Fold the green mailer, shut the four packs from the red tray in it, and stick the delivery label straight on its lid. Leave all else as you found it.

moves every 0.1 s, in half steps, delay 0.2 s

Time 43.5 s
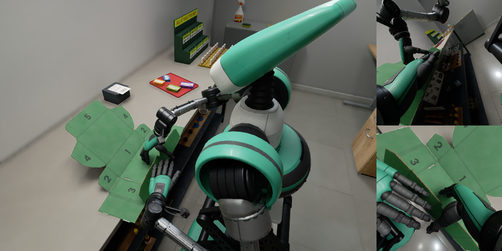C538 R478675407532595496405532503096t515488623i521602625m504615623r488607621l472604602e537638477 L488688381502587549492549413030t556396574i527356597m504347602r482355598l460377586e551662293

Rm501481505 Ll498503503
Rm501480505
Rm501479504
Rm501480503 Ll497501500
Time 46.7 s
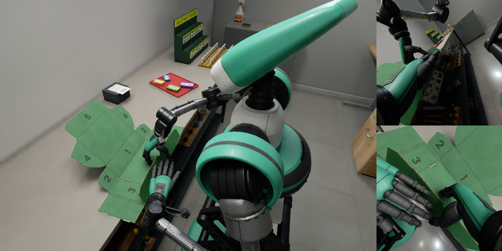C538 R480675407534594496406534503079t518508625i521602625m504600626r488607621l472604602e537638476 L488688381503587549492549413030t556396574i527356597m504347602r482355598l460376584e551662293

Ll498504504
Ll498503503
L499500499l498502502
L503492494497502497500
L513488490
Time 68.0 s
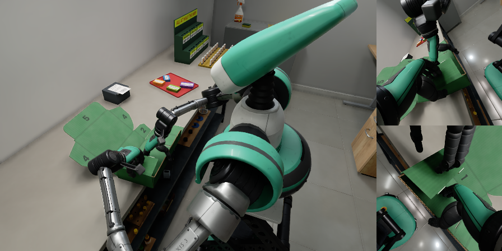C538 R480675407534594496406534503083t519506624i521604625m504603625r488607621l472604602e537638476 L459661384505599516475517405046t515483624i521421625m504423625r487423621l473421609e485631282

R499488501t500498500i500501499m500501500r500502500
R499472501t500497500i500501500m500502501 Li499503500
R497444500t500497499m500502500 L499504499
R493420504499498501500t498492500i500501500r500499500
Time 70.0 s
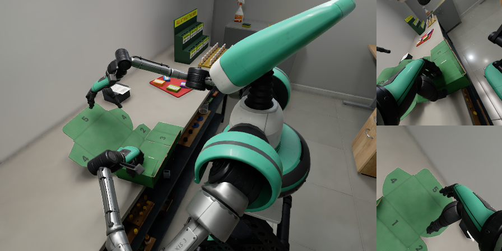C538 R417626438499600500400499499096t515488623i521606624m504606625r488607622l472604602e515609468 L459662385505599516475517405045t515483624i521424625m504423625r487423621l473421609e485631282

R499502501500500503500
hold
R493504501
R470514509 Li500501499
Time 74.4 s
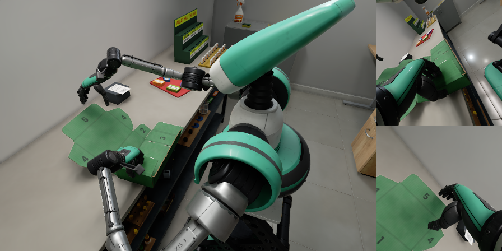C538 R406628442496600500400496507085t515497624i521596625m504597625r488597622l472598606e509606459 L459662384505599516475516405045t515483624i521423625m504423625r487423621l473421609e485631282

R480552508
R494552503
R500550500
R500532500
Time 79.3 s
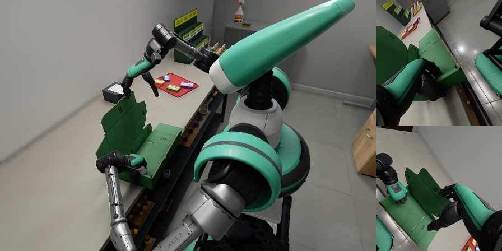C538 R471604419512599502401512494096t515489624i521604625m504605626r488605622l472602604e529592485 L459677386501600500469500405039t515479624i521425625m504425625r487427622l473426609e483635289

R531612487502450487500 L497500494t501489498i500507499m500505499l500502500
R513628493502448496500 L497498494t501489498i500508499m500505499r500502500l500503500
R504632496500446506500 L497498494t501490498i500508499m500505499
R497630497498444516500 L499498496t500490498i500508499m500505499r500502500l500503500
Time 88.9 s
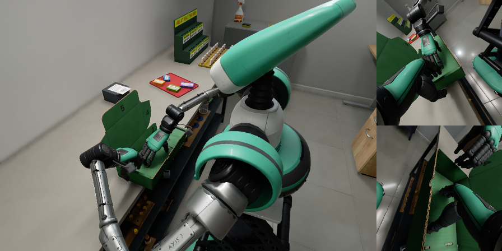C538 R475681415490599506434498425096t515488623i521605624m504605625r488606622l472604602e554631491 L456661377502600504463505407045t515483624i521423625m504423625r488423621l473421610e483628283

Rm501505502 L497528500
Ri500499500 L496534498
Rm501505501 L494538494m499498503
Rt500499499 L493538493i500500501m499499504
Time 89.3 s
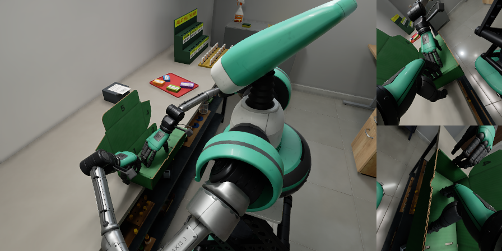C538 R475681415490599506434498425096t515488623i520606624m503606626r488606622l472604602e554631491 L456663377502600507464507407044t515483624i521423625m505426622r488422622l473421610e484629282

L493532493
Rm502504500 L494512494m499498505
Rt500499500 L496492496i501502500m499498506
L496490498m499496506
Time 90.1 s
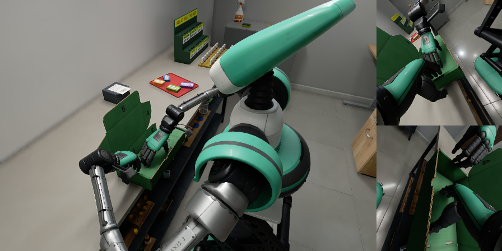C538 R475681415490599506434498425096t515488623i521606624m504607625r488606622l472604602e554631491 L456663377502600505464506407046t515483624i522424626m503421628r488422622l473421610e483629282

L496526496
Rm502501501 L496518496m500502499
Li500501499
Li500502499
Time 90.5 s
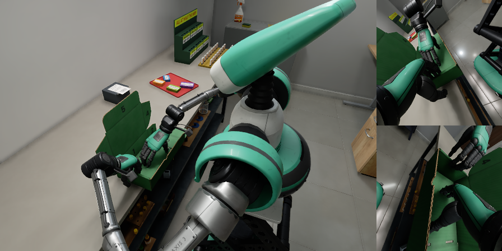C538 R475681415490599506434498425096t515489623i521606624m504609625r488606622l472604602e554631491 L456667377503600505464505407047t515483624i521422626m504422626r488422622l473421610e484630282

Rm501499502 Lr500502500
Rt501499500m501498502 Lm500502499
hold
Rt501498499m501497501 L497496500t500502500i500499500m500500499r500499500l500497500
L497476500m500499500
Rm501496501 L496454498i501498500
L494438497500496497500i500499500r500499500
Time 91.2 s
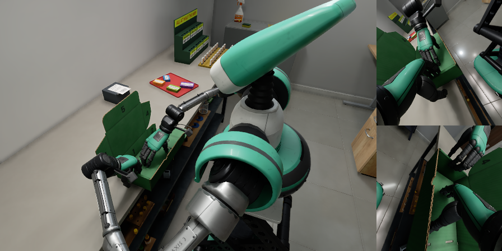C538 R475681415490599506434498425096t515487623i521606624m504609625r488606622l472604602e554631491 L456667377503600505464505407047t515484624i521422625m504422625r487421622l473419610e484629282

Rm501496502 L493438493499490493500m500499500
Rt500501500m501495502 L481452480498476483500
L471472467496460473500
Ri501500500m501494502 L464484457497450467500
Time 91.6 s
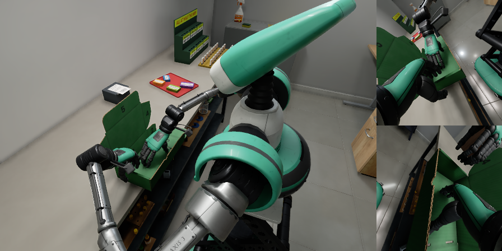C538 R475681415490599506434498425096t516487622i521606624m504609625r488606622l472604602e554631491 L455655376505600505469506405049t515485624i521421625m504421625r487420622l473418610e483626281

L463488455498448466500e522468462
Ri501499500m501493502 L463490455498448466500
L464492457498448466500
Rt499498500i500498501m501493503 L463492461500450465500
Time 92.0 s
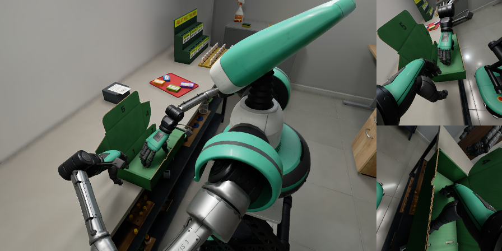C538 R475681415490599506434498425096t515487622i521606624m504609625r488606622l472604602e554631491 L449651367526596508505508400050t515485624i521421625m504421625r487420622l473418610e487620274

Rt499497499i500496502m501492503 L457492466504452466500
Rt499495498i500495502 L451496475509454463500
Rt500498499i500497501m501492502 L447500484517454462500
Rt501503501i500497500m501492502 L442502494524456464500
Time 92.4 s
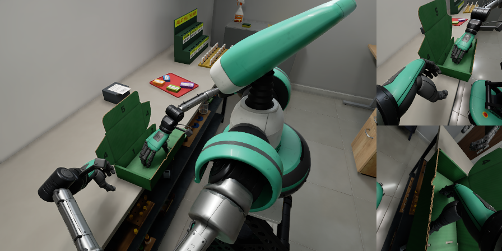C538 R475681415490599506434498425096t514485622i521604625m504608625r488606622l472604602e554631491 L442649360543587522541503409050t515485624i521421625m504421625r487420622l473418610e490616270

Rt501505502m501492502 L441502501526458467500
Rm501492502 L442504506526458467500
Ri499497501 L446504510528456468500
Ri499496501m501491502 L450506517528452474500
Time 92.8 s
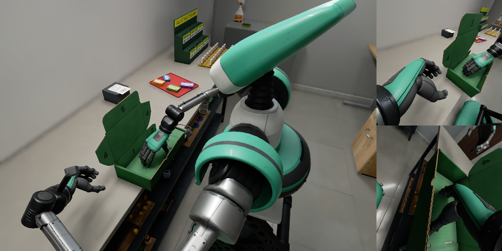C538 R475681415490599506434498425096t515486622i521602625m504607625r488606622l472604602e554631491 L431648360552568551568503426050t515485624i521421625m504421625r487420622l473418610e491620271

Ri499495502 L456508523525448479500e514502489
Ri500494502m502491502 L461508531522446485500e516492485
Ri500493502 L466510537519444491500
L472512540516446493500
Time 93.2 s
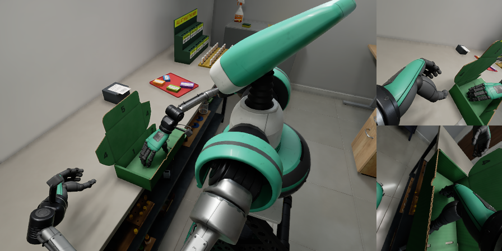C538 R475681414490599506434498424096t515487622i521601625m503607625r488606622l472604602e554631491 L420648364540547579589501455050t515485624i521421625m504421625r487420622l473418610e493621269

Rt500501500 L473512539514448495500
L481504529511462497500
L493498515506482500500
hold
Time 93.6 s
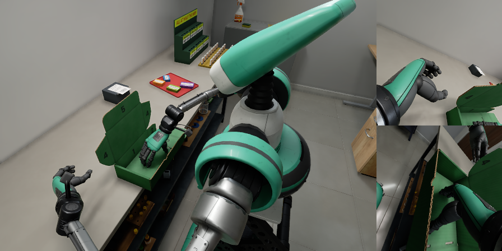C538 R475681414490599506434498425096t515487622i521601626m504607625r488606622l472604602e554631491 L413650372510536593600499490050t515485624i521421625m504421625r487420622l473418610e493618269

Rm502491501 L501500501500500500500
hold
L499502501
hold
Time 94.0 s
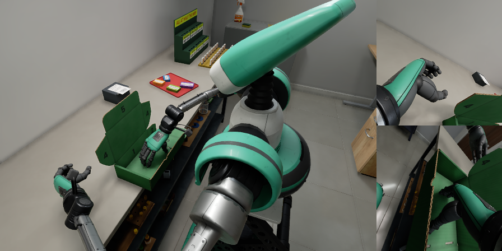C538 R475681414490599506434498425096t515488622i521601626m504606625r488606622l472604602e554631491 L412650373505534594600499495050t515485624i521421625m504421625r487420622l473418610e492617269

hold
Rt500500501m501494502
hold
Ri499493501
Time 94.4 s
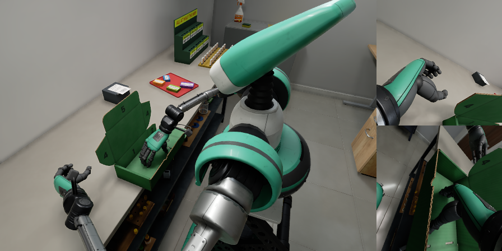C538 R475681414490599506434498425096t515488622i521601626m504604625r488606622l472604602e554631491 L412650373506534594600499494050t515485624i521421625m504421625r487420622l473418610e492618269

Rm501495501
L499500501
hold
Ri500493502m501496502 L500500503e507518502
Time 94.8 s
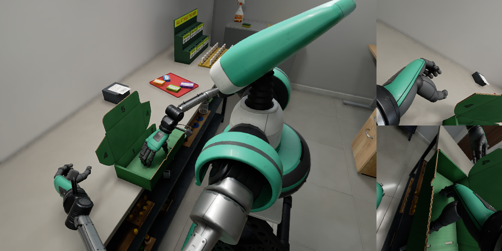C538 R475681414490599506434498425096t515488623i520600625m504605625r488606622l472604602e554631491 L412650373506534594600499494050t515485624i521421625m504421625r487420622l473418610e492618269

Ri500492502 L500500503e511530503
Ri500491502m501497501 Le513534505
Le514536506
L497500503e517546509
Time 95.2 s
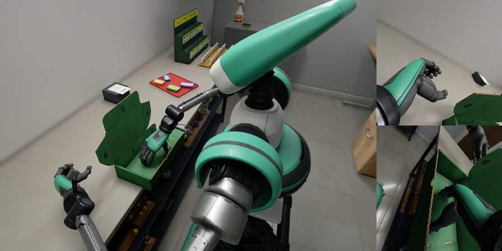C538 R475681414490599506434498425096t515488623i520600626m504605626r488606622l472604602e554631491 L413650373506535594600499494050t515485624i521421625m504421625r487420622l473418610e494622269

Ri501492502 Le519556515
Rm501498501 L500500503e525564520
L500498503e528570529
Rm500498501 L499500501e525564532
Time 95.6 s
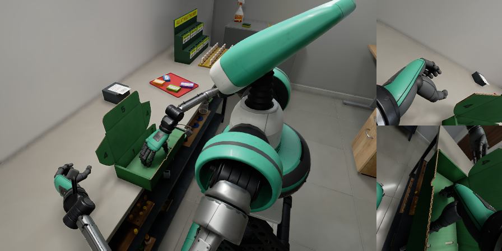C538 R475681414490599506434498425096t515488623i520600626m505605626r488606622l472604602e554631491 L412650373506535594600499494050t515485624i521421625m504421625r487420622l473418610e498633272

Rm500499501 Le514538520
Rt501500500i501493501
Rm500499501
Ri501494501 L499500501
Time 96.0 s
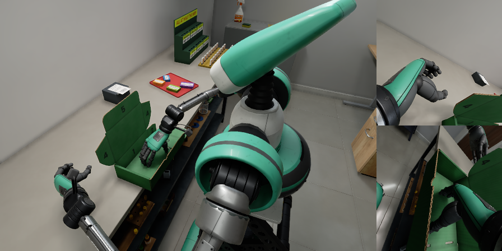C538 R475681415490599506434498425096t515488623i520600626m505605626r488606622l472604602e554631491 L412650373505535594600499495050t515485624i521421625m504421625r487420622l473418610e501641276

hold
Ri501492502m499500501
hold
Rt500501500
Rm499500500
Rm499501500
Ri501493501
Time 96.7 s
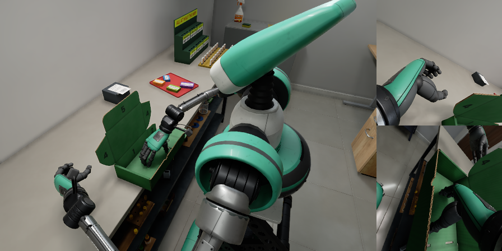C538 R475681415490599506434498425096t515488623i520600626m504605625r488606622l472604602e554631491 L412650373505535594600499495050t515485624i521421625m504421625r487420622l473418610e501641276

L503500511
L508500531
Ri502490502 L513500546501500501500
Ri502489503 L513500551
Rm499501500 L523500533
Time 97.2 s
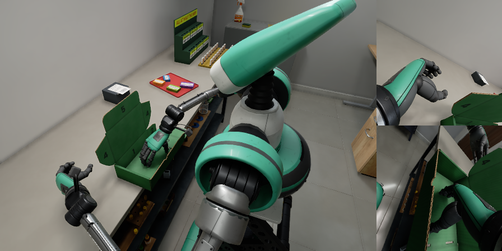C538 R475681415490599506434498425096t515488623i520600625m504606625r488606622l472604602e554631491 L414650377506535594600499494050t515485624i521421625m504421625r487420622l473418610e500643278

Ri502490502 L542498501
Ri502492501m499501500 L554500479
L554502479
Rt500501500m501500500 L546504490500504500500t500502500
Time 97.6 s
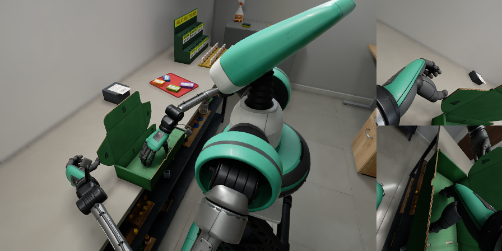C538 R475681415490599505434498425096t516488623i521600626m503606625r488606622l472604602e554631491 L420650381505534594600500495049t515485624i521421625m504421625r487420622l473418610e505643276

L540504501500510500500
Rt500502500 L532504511501516499500
Rt500504500i501491502 L526502516500518497500t500504501
L521500522499518499500
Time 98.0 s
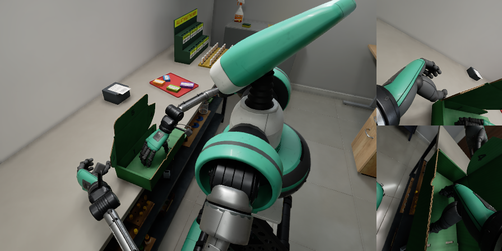C538 R475681415491599505434498425096t516489623i521600625m504607625r488606622l472604602e554631491 L430650380509534593600500491048t515483624i521421625m504421625r487420622l473418610e508639271

L518498527500520500500t501505501
L515498533500520500500
L510496534500518500500
L506496527500514500500t503505500
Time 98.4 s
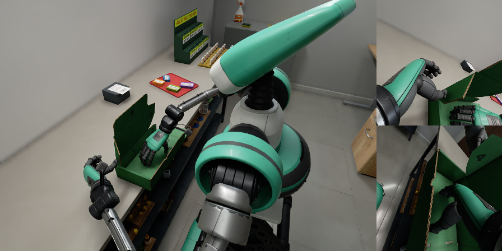C538 R475681415491599506434498425096t515492623i521600625m504607625r488606622l472604602e554631491 L435650384522534591597499477048t513484625i521421625m504421625r487420622l473418610e504639273

L504498516t503505500
Lt504504500
hold
hold
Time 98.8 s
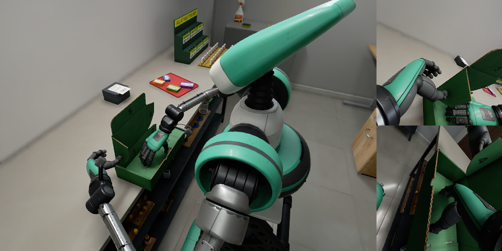C538 R475681415491599506434498425096t515492623i521600625m504607625r488606622l472604602e554631491 L436649388529534589595499469051t514487625i521421625m504421625r487420622l473418610e502641275

hold
Lt503501500
hold
hold
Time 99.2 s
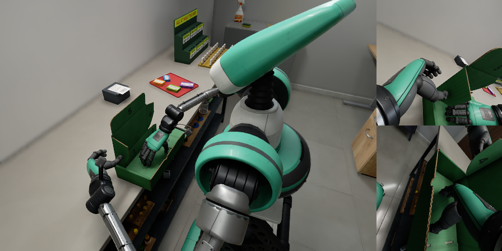C538 R475681415491599506434498425096t515492623i521600625m504607625r488606622l472604602e554631491 L436649388529534589595500469052t515488625i521421625m504421625r487420622l473418610e502641275

Lt502501500
Lt502500500
hold
Rm500499500
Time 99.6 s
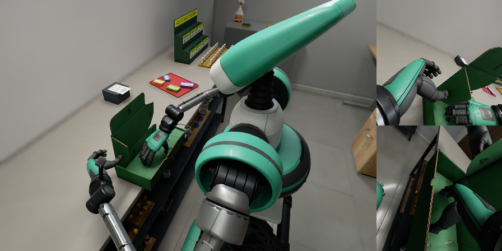C538 R475681415491599506434498425096t515492623i521600625m504607625r488606622l472604602e554631491 L436649388529534589595499469051t516487624i521421625m504421625r487420622l473418610e502641275

hold
Lt501500500
Rt501500500
hold
Lt501500500
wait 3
L502500517500508500500t500496500i500504500m500504500r500505500l500503500
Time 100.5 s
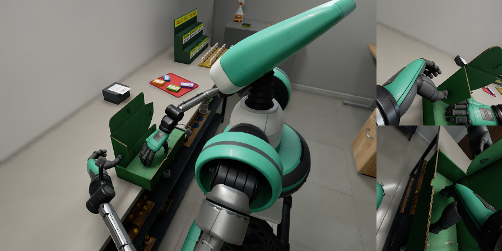C538 R475681415491599506434498425096t515492622i521600625m504606625r488606622l472604602e554631491 L436649388529534589595499469050t516486624i521421625m504421625r487420622l473418610e502641275

L506498533500514500500t499495500
L506498538500514500500i500505500m500504500r500505500l500503500
L503500535t500496500i500504500m500504500r500506500l500503500
L501500530500502500500t501496500i500504500m500504500r500506500
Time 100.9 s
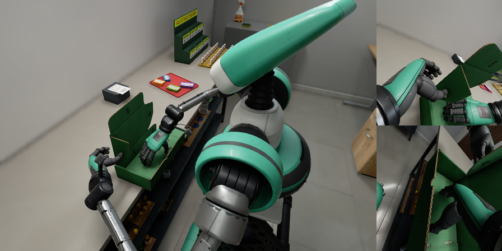C538 R475681415491599506434498425096t516492623i521600625m504606625r488606622l472604602e554631491 L438649393536534587593499462043t514482624i521425625m504424625r487425622l473421610e500644280

L498500524t501501500i500504500m500504500r500506500l500503500
L497500520i500504500m500504500r500506500l499503500
L495502515i500504500m500504500r500506500l499503500
L495502513i500504500m500504500r500506500l500503500
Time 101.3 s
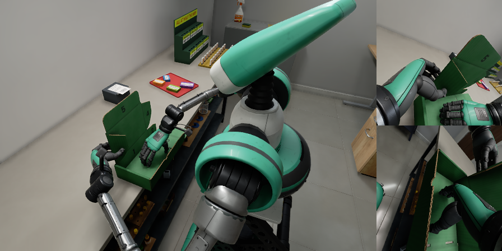C538 R475681415491599506434498425096t516492623i521600625m504606625r488606622l472604602e554631491 L438649397537534587592499461038t514482624i521430625m504429625r487432622l473424610e497645283

Ri502491502 L497502508i500504500m500504500r500506500l500504500
L497502508i500504500m500504500r500506500l500505500
L497502508i500504500m500504500r500506500
Li500504500m500504500r500506500l500505500
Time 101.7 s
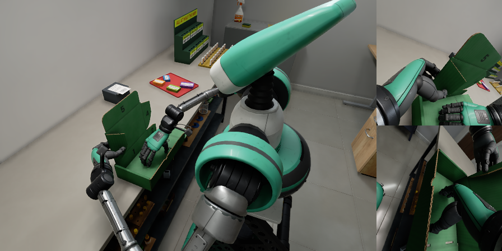C538 R475681415491599506434498425096t516492623i521600625m504606625r488606622l472604602e554631491 L437649399537534587592500461034t514484624i521435625m504434625r487440622l472429610e496646284

L498502504i500504500m500504500r500506500l500506500
L498502504i500504500m500504500r500506499l500506500
Li500504500m500504500l500506500
L498502504i500504500m500504500r500501500l500506500
